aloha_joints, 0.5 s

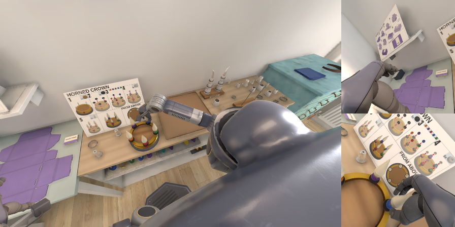R joints 56 46 -83 98 31 -67 25, 522 -179 110, -1 -1 -100, 98 21 -1, 31, tips 15 24 124, 24 69 125, 6 69 125, -10 40 66, -21 39 58. L joints -81 29 127 141 22 -66 -44, 400 329 264, 54 17 -82, -79 -24 -57, 96, tips 15 12 123, 21 -106 124, 4 -106 125, -13 -107 122, -28 -104 102. Torso joints 622. Base. Head -37 52. Camera 93 -46 697, 50 -37 -78, -60 -80 0
[-1.413, 0.509, 2.210, 2.463, 0.386, -1.150, -0.762, 1.00, 0.015, 0.012, 0.123, 0.021, -0.106, 0.124, 0.004, -0.106, 0.125, -0.013, -0.107, 0.122, -0.028, -0.104, 0.102, 0.970, 0.795, -1.452, 1.710, 0.542, -1.168, 0.432, 0.32, 0.015, 0.024, 0.124, 0.024, 0.069, 0.125, 0.006, 0.069, 0.125, -0.010, 0.040, 0.066, -0.021, 0.039, 0.058, 0.622, 0.000, 0.000, 0.000, -0.642, 0.901]

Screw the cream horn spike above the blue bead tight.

[-1.410, 0.506, 2.206, 2.463, 0.383, -1.152, -0.758, 1.00, 0.015, 0.012, 0.123, 0.021, -0.106, 0.124, 0.004, -0.106, 0.125, -0.013, -0.107, 0.122, -0.028, -0.104, 0.102, 0.898, 1.025, -1.413, 1.347, 1.487, -1.148, -0.882, 0.32, 0.015, 0.024, 0.124, 0.023, 0.069, 0.125, 0.006, 0.069, 0.125, -0.010, 0.040, 0.066, -0.021, 0.039, 0.059, 0.621, 0.000, 0.000, 0.000, -0.641, 0.901]
